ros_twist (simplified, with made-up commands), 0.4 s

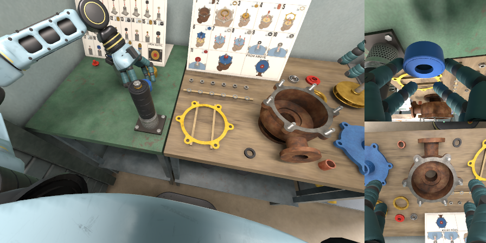R 402 -299 1120, 0 0 -100, 0 100 0, 112, tips 19 -66 131, 19 66 131, -19 66 131, -19 -66 131. L 472 217 920, -8 -49 -87, 99 -17 0, 49, tips 19 31 131, 19 -34 132, -19 -19 129, -19 19 129. Base. Camera 121 14 1287, 52 11 -85, 21 -98 0

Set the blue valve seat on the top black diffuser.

right_twist: {linear: {x: 0.000, y: 0.000, z: 0.000}, angular: {x: 0.00, y: 0.00, z: 0.00}}
right_gripper: {position: 0.112}
right_thumb: {thumb_x: 0.000, thumb_y: 0.000, thumb_z: 0.000}
right_index: {index_x: 0.000, index_y: 0.000, index_z: 0.000}
right_middle: {middle_x: 0.000, middle_y: 0.000, middle_z: 0.000}
right_ring: {ring_x: 0.000, ring_y: 0.000, ring_z: 0.000}
left_twist: {linear: {x: -0.064, y: -0.032, z: 0.231}, angular: {x: 0.00, y: 0.01, z: 0.48}}
left_gripper: {position: 0.034}
left_thumb: {thumb_x: 0.000, thumb_y: 0.000, thumb_z: 0.000}
left_index: {index_x: 0.000, index_y: 0.000, index_z: 0.000}
left_middle: {middle_x: 0.000, middle_y: 0.000, middle_z: 0.000}
left_ring: {ring_x: 0.000, ring_y: 0.000, ring_z: 0.000}
cmd_vel: {linear: {x: 0.000, y: 0.000}, angular: {z: 0.000}}
